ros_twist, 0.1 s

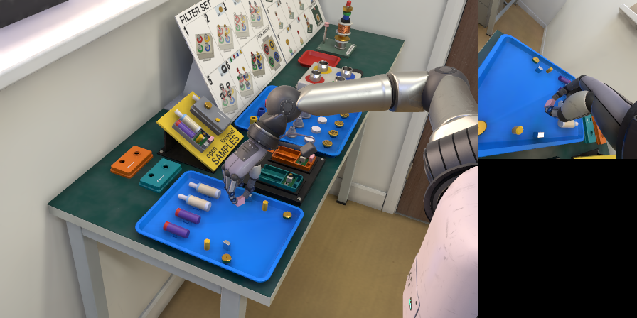R 411 -276 55, 0 0 -100, 64 76 0, 6, tips 12 27 104, 13 53 105, 6 37 57, -8 35 51. Base. Camera 259 443 697, 17 -78 -60, -96 -26 6

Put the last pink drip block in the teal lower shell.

twist: {linear: {x: -0.179, y: -0.153, z: 0.039}, angular: {x: 0.06, y: 0.05, z: 0.67}}
gripper: {position: 0.000}
thumb: {thumb_x: 0.000, thumb_y: 0.000, thumb_z: 0.000}
index: {index_x: 0.000, index_y: 0.000, index_z: 0.000}
middle: {middle_x: 0.000, middle_y: 0.000, middle_z: 0.000}
ring: {ring_x: 0.000, ring_y: 0.000, ring_z: 0.000}
cmd_vel: {linear: {x: 0.000, y: 0.000}, angular: {z: 0.00}}
